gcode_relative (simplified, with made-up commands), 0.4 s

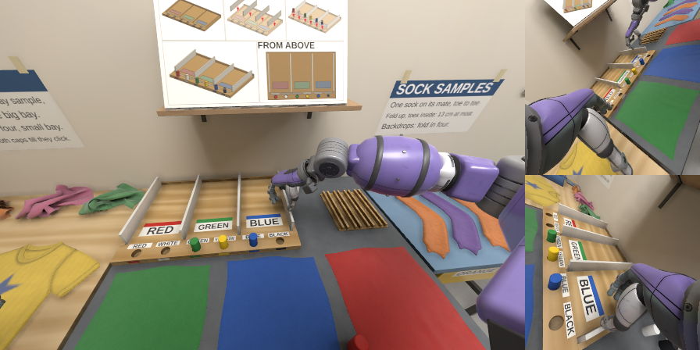R 489 -278 103, 0 0 -100, 93 37 0, 39, tips 15 20 125, 24 73 126, 7 74 126, -10 40 66. L 400 300 202, 0 0 -100, -64 77 0, 96, tips 15 12 123, 21 -106 124, 4 -106 125, -13 -107 122. Base. Head -28 36. Camera 174 -41 493, 71 -38 -59, -47 -88 0

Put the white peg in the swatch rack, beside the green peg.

T1 G91 G1 X2.5 Y-65.1 Z-1.2 A0.0 B0.1 C-7.1 S39.2
